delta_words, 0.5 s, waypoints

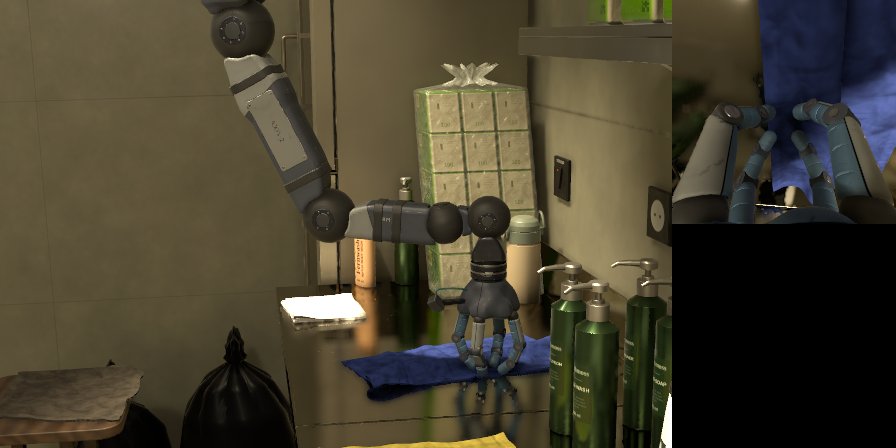R 243 552 1530, 1 100 0, 49 0 87, 33, tips 0 -25 146, 25 0 146, 0 24 146, -25 0 146. Base. Camera 1369, 0 20 98, 100 3 0

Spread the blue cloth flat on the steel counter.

R left 1 down 2 close 17t500509500i492500500m500490500r508500500 B500500500
